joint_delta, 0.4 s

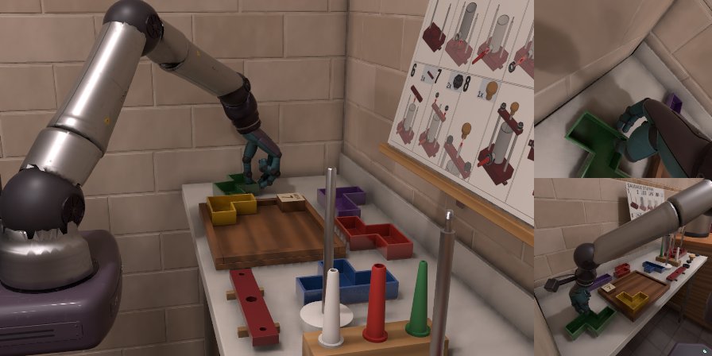R joints -58 47 -8 68 -13 49 50, 453 495 33, -24 -5 -97, 95 19 -24, 16, tips 15 31 124, 24 62 125, 6 62 125, -10 40 66, -22 40 59. Torso joints 604. Base. Camera 238 -846 457, 17 94 -29, 98 -18 0

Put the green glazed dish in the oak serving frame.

R499505499505499490504501t500500500m500500500r500500500l500500500 B500500500
